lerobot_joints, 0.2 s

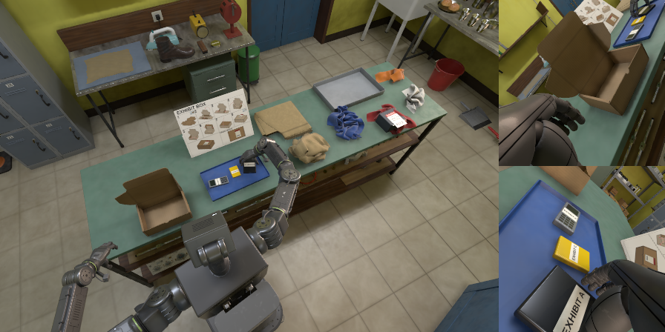R joints 56 58 -65 50 117 -66 -81, 546 -449 843, 0 0 -100, 54 84 0, 81, tips 12 -10 104, 18 87 105, 3 88 106, -11 89 103, -24 87 86. L joints 50 105 -56 126 109 -40 -21, 399 348 1024, 7 -5 -100, -80 60 -9, 61, tips 12 -3 104, 18 -77 105, 3 -76 105, -10 -77 102, -23 -79 90. Torso joints 728. Base. Camera -162 18 2177, 44 -29 -85, -57 -82 -1
{"right_j1.pos": 56.5, "right_j2.pos": 58.1, "right_j3.pos": -64.8, "right_j4.pos": 49.9, "right_j5.pos": 117.2, "right_j6.pos": -65.6, "right_j7.pos": -80.7, "right_grip.pos": 100, "right_thumb_x.pos": 12.3, "right_thumb_y.pos": -9.5, "right_thumb_z.pos": 103.5, "right_index_x.pos": 18.0, "right_index_y.pos": 86.7, "right_index_z.pos": 104.9, "right_middle_x.pos": 3.2, "right_middle_y.pos": 88.2, "right_middle_z.pos": 105.6, "right_ring_x.pos": -10.7, "right_ring_y.pos": 88.6, "right_ring_z.pos": 102.6, "right_little_x.pos": -23.9, "right_little_y.pos": 87.0, "right_little_z.pos": 86.1, "left_j1.pos": 50.0, "left_j2.pos": 104.6, "left_j3.pos": -55.5, "left_j4.pos": 125.5, "left_j5.pos": 108.7, "left_j6.pos": -40.4, "left_j7.pos": -20.5, "left_grip.pos": 76, "left_thumb_x.pos": 12.5, "left_thumb_y.pos": -2.7, "left_thumb_z.pos": 104.3, "left_index_x.pos": 18.1, "left_index_y.pos": -76.6, "left_index_z.pos": 105.2, "left_middle_x.pos": 3.4, "left_middle_y.pos": -76.3, "left_middle_z.pos": 104.9, "left_ring_x.pos": -10.4, "left_ring_y.pos": -76.8, "left_ring_z.pos": 102.3, "left_little_x.pos": -22.9, "left_little_y.pos": -78.5, "left_little_z.pos": 90.4, "t1.pos": 727.6, "forward.pos": 0.0, "left.pos": 0.0, "turn_left.pos": 0.0}

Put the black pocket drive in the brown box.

{"right_j1.pos": 55.8, "right_j2.pos": 57.5, "right_j3.pos": -64.6, "right_j4.pos": 49.1, "right_j5.pos": 117.3, "right_j6.pos": -65.1, "right_j7.pos": -81.5, "right_grip.pos": 82, "right_thumb_x.pos": 12.3, "right_thumb_y.pos": 2.5, "right_thumb_z.pos": 104.5, "right_index_x.pos": 18.0, "right_index_y.pos": 80.7, "right_index_z.pos": 105.9, "right_middle_x.pos": 3.2, "right_middle_y.pos": 77.2, "right_middle_z.pos": 105.6, "right_ring_x.pos": -10.7, "right_ring_y.pos": 77.6, "right_ring_z.pos": 102.6, "right_little_x.pos": -22.9, "right_little_y.pos": 79.0, "right_little_z.pos": 90.1, "left_j1.pos": 50.0, "left_j2.pos": 104.7, "left_j3.pos": -55.5, "left_j4.pos": 125.6, "left_j5.pos": 108.7, "left_j6.pos": -40.3, "left_j7.pos": -20.5, "left_grip.pos": 76, "left_thumb_x.pos": 12.5, "left_thumb_y.pos": -2.4, "left_thumb_z.pos": 104.3, "left_index_x.pos": 18.1, "left_index_y.pos": -76.8, "left_index_z.pos": 105.2, "left_middle_x.pos": 3.4, "left_middle_y.pos": -76.5, "left_middle_z.pos": 105.0, "left_ring_x.pos": -10.4, "left_ring_y.pos": -76.9, "left_ring_z.pos": 102.3, "left_little_x.pos": -22.9, "left_little_y.pos": -78.5, "left_little_z.pos": 90.6, "t1.pos": 727.6, "forward.pos": 0.1, "left.pos": 0.1, "turn_left.pos": 0.0}
